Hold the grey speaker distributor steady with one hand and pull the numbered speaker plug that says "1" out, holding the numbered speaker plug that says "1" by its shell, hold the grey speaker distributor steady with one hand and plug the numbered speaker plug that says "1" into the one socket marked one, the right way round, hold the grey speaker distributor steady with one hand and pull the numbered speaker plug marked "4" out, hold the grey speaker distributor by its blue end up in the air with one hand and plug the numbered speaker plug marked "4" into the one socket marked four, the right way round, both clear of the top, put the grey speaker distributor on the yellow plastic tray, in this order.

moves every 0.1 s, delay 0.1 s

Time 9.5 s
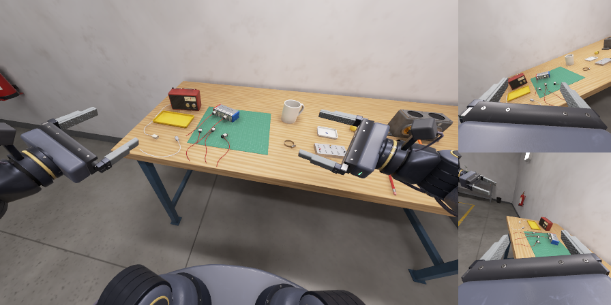C545 R546561328421507560553460575110e578543217 L433557328544507589581539457110e406570200

hold
R500498500 L500498500
R500493500e500493500 L500493500e500493500
R500486500e500485500 L500486500e500486500
R501480500e500480500 L500480500e500480500
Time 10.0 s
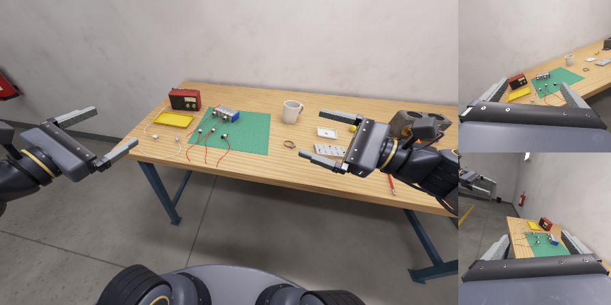C545 R546561328421507560553460575110e578544217 L433557328544507589581539457110e406571200

R501475500e500479499 L500475500e501477500
R500473500e500479499 L501473500e502476501
R500475500e500479500 L501475500e501477500
R500478500e500479500 L500478500e500478500
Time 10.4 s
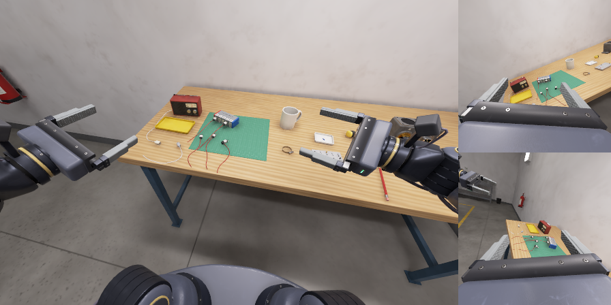C545 R546559328421507560553461575110e578544217 L433555328544507589581539457110e407571200

R500480500e500479500 L500480500e500479500
R500479500e500478500 L500479500e500479500
R500480500e500479501 L500479500e499480500
R500478500e500478500 L500478500e499479500
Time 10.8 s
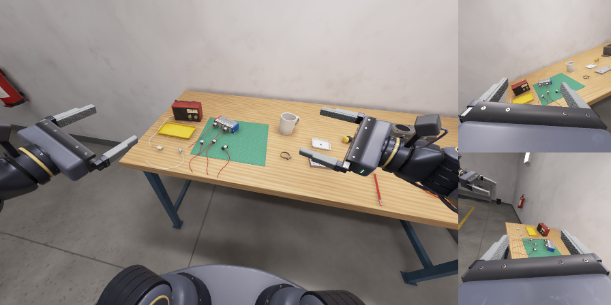C545 R546560328421507560553461575110e578544217 L433555328544507589581539457110e407571200

R500479500e500478500 L500478500e500478500
R500479500e500478500 L500479500e500478500
R500479500e500478500 L500479500e500478500
R500481500e500478501 L500481500e499480500
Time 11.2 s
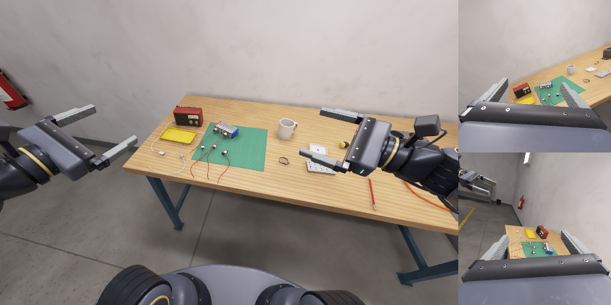C545 R546560328421507560553460575110e578544217 L433555328544507589581539457110e407571200

R501487500e500480502 L500487500e497484499
R501494500
hold
L500499500
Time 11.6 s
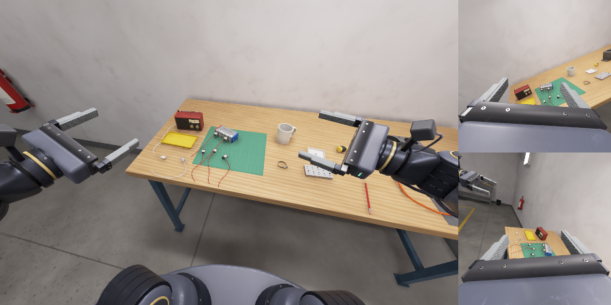C545 R546562328421507560553461575110e578543217 L433558328544507589581539457110e406571200

hold
hold
R498504506498501500473
R495510514496501499500
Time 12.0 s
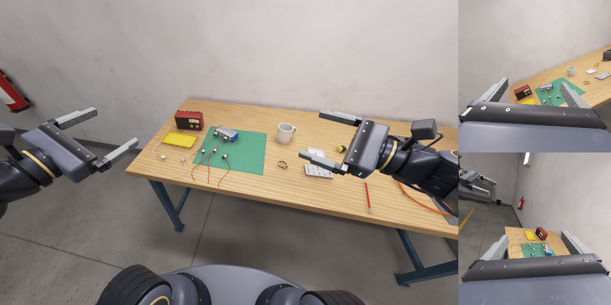C545 R546562328421507560553461575110e578543217 L433557328544507589581539457110e406570200

R490519525492502498500
R487527535489504498500
R486531540487504498500
R485533541487504497500
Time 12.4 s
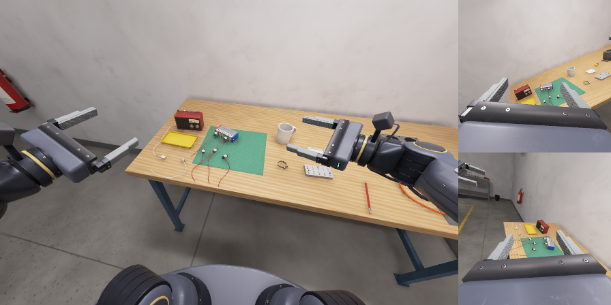C545 R542571340423517562556469577084e579540226 L433557328544507589581539457110e406570200

R485534542487505497500
R485534542486505497500
R485533541486505497500
R485532540487505497500
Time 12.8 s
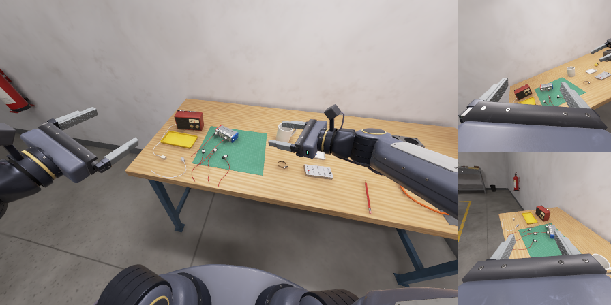C545 R535585357428533561559483579083e579537246 L433557328544507589581539457110e406570200

R485532541488504497500
R485532541489504497500
R485532540491503498500
R485532540492503498500
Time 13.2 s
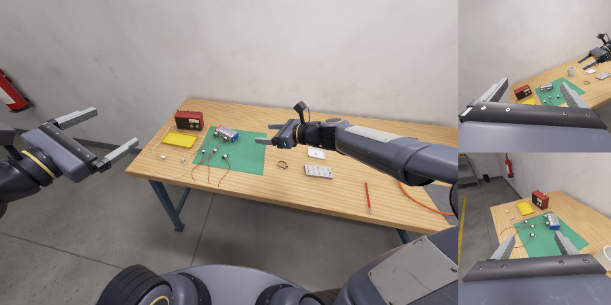C545 R529599375433546558563494577083e575539267 L433557328544507589581539457110e406570200

R485532541493503498500
R485531541495502499500
R484531542497501499500
R485530541499501500500
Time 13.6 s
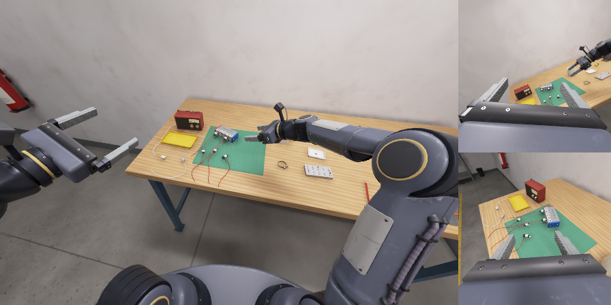C545 R522613392435553555565500576083e568546288 L433557328544507589581539457110e406570199

R484530541500501500500
R485529540
R485529541
R485529541
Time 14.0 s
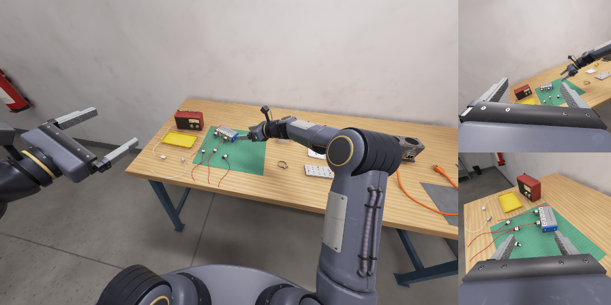C545 R515626409436554555565500576083e562558306 L433557328544507589581539457110e406570199

R485530542
R486529541
R487526537
R489521531
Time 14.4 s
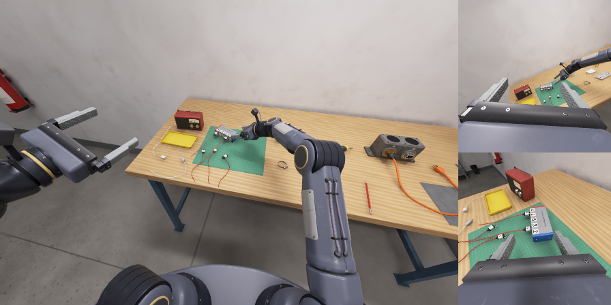C545 R509639427436554555565500576083e554577320 L433557328544507589581539457110e406570199

R492515522
R496508513
R499502506
hold
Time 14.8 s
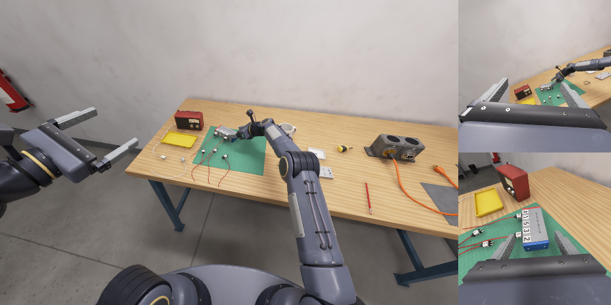C545 R505645435436553555565500576083e549593327 L433557328544507589581539457110e406571199

hold
R501499499
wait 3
R501498498
hold
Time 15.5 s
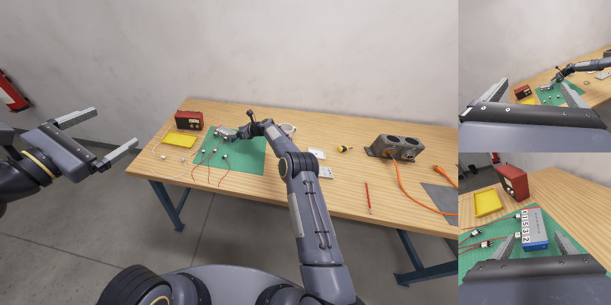C545 R506645436436553556566500576083e549594327 L433557328544507589581539457110e406571199

hold
R501499499
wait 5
R500503499
R499507500500499500500
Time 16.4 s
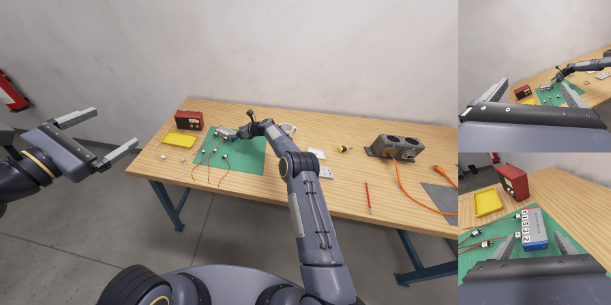C545 R506645435436553556566500576083e549594327 L433557328544507589581539457110e406571199

R498513501
R497516501500499500500
R496518501500498500500
R496516501
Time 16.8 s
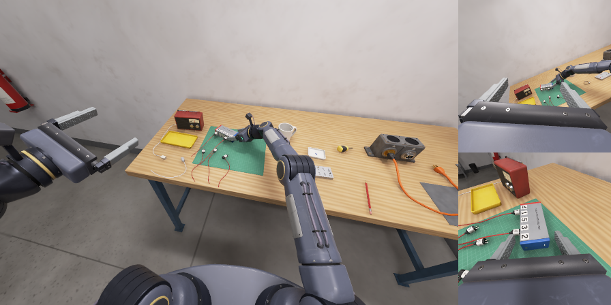C545 R505650436435553555565500576083e548599328 L433557328544507589581539457110e406571199

R497513501
R499507500
R500503500
hold
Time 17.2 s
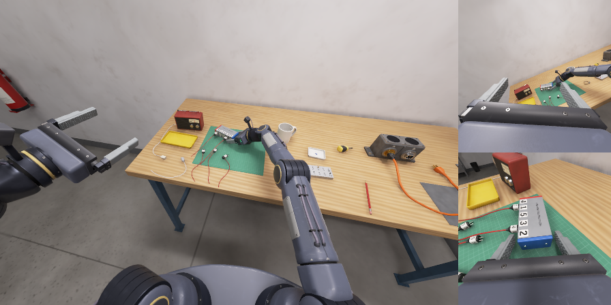C545 R503656437435553554563500577083e547605329 L433557328544507589581539457110e406571199

R501499499500499500500
R501499499500499500460
R501499499500500500460
R500499498500500500460
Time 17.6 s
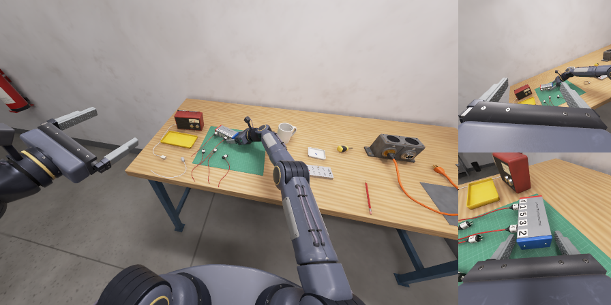C545 R503656437434553553563500578083e547607330 L433557328544507589581539457110e406571199

hold
R501499499500500500460
R501499499501500501460
R501499499501500501490
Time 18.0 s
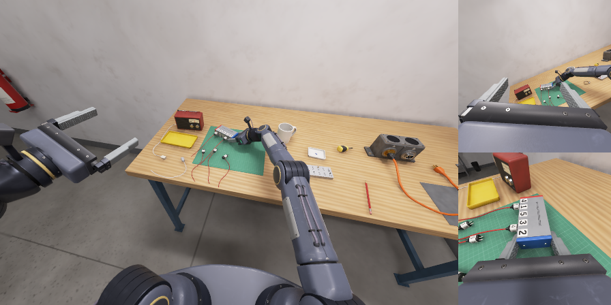C545 R503656437434554553563500578061e547606330 L433557328544507589581539457110e406571199

R501499499500500500490
R501499499500500500490
hold
hold
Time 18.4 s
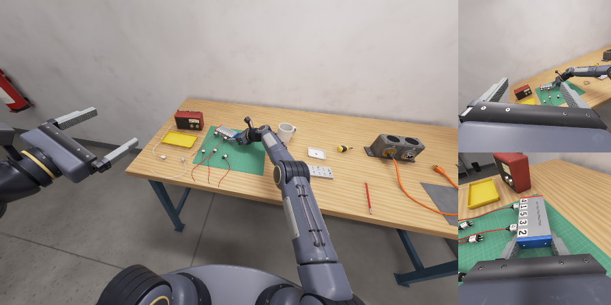C545 R503656437434553553563500578061e547606330 L433557328544507589581539457110e406571199

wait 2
R501493498 L502504502498500500460
R502484497 L502511507496499501460
R503470495 L503522515492499502460
R504461492 L504531521489499502460
